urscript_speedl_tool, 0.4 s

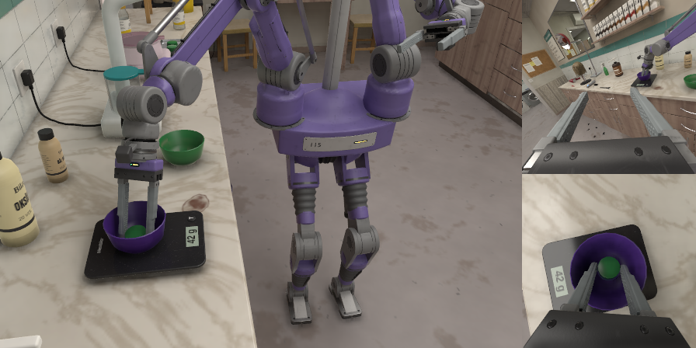R -241 572 682, -8 90 -43, -98 0 18, 44. L 341 309 969, -65 7 -75, -72 27 65, 80. Camera 619, 0 55 84, 100 0 0

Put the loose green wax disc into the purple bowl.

speedl(in_tool([0.000, 0.000, 0.000, 0.00, 0.00, 0.00]), a=5) # right
rq_move(84) # right
speedl(in_tool([0.000, 0.000, 0.000, 0.00, 0.00, 0.00]), a=5) # left
rq_move(0) # left
